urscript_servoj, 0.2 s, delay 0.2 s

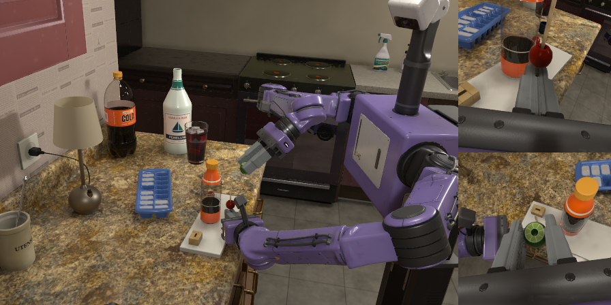R joints 93 13 103 112 8 117 40, 486 79 227, 75 17 -64, 22 -97 0, 28. L joints 102 56 52 104 33 -40 66, 521 91 82, 21 -96 -21, -98 -22 0, 3. Torso joints 765. Base. Camera 636 1035 701, -10 -90 -42, -99 9 5
servoj([1.6163, 0.2305, 1.7958, 1.9546, 0.1450, 2.0374, 0.6989]) # right
rq_move(179) # right
servoj([1.7764, 0.9843, 0.9014, 1.8079, 0.5752, -0.7047, 1.1497]) # left
rq_move(248) # left
set_torso([0.765])
set_base([0.000, 0.000, 0.0000])

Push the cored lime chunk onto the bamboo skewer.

servoj([1.5728, 0.2075, 1.7962, 1.8385, 0.1456, 1.9379, 0.6733]) # right
rq_move(197) # right
servoj([1.7776, 0.9855, 0.9011, 1.8106, 0.5743, -0.7028, 1.1489]) # left
rq_move(255) # left
